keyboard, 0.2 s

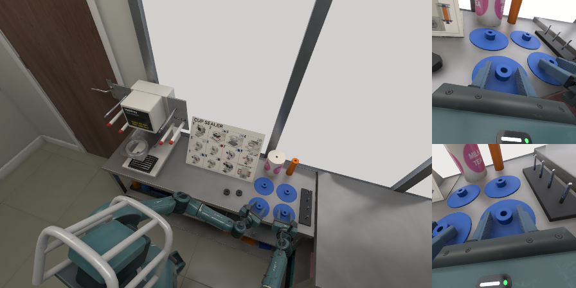R 387 1079 444, 30 34 89, 95 0 -32, 50. L 258 1079 481, 62 34 70, 75 0 -66, 50. Base. Camera 1077, 2 76 64, 100 -3 0

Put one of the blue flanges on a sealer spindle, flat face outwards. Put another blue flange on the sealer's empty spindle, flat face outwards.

R> x40 L> x40
